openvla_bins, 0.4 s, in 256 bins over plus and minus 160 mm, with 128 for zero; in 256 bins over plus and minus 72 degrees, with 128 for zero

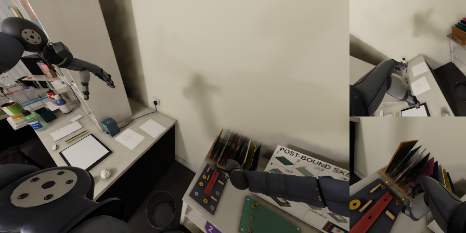R 297 318 672, 4 72 70, 43 -64 63, 7, tips 17 31 106, 18 63 108, 7 43 74, -9 40 66, -22 39 60. L -308 -106 481, 0 77 64, -48 56 -67, 96, tips 15 12 123, 21 -106 124, 4 -106 125, -13 -107 122, -28 -104 102. Base. Camera 739, 0 -77 -64

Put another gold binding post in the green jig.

128 143 140 128 128 128 18 128 128 128 128 128 128 128 128 128 128 128 128 128 128 128 128 128 128 128 128 128 255 128 128 128 128 128 128 128 128 128 128 128 128 128 128 128 128 128 128
